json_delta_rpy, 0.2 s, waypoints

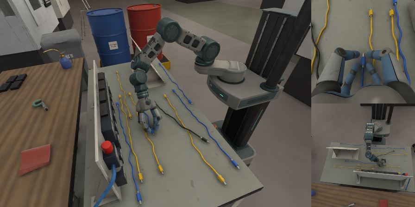R 601 144 33, -4 63 -78, 74 -50 -44, 34, tips 0 -26 158, 26 0 157, 0 26 157, -26 0 157. Base. Camera 693 653 632, -18 -74 -65, -96 28 -6

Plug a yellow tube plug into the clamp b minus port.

{"arm": {"position": {"x": -0.3, "y": 1.0, "z": -4.2}, "rotation": {"roll": 0.0, "pitch": -0.1, "yaw": -0.2}, "index": {"index_x": 0.5, "index_y": 0.0, "index_z": 0.3}, "middle": {"middle_x": 0.0, "middle_y": 0.5, "middle_z": 0.3}, "ring": {"ring_x": -0.5, "ring_y": 0.0, "ring_z": 0.4}}, "base": {"forward": 0.1, "left": 0.0, "turn_left": 0.0}}
